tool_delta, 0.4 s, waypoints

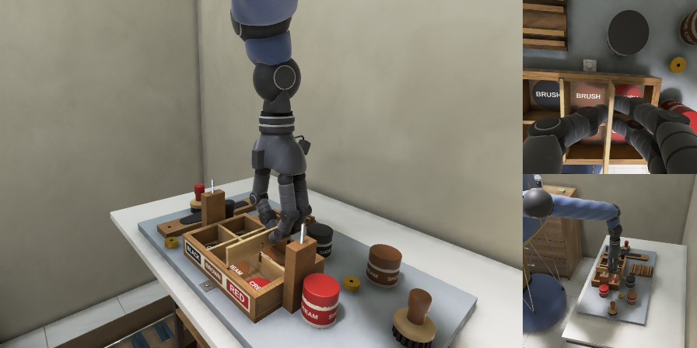R 35 265 488, 4 100 -4, 65 -6 -76, 0, tips 0 -12 176, 15 11 177, -15 11 178. Base. Camera 376, 1 31 95, 100 -3 0

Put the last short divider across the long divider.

R502499507499499498499t500519490i500487494m500484493 B500500500
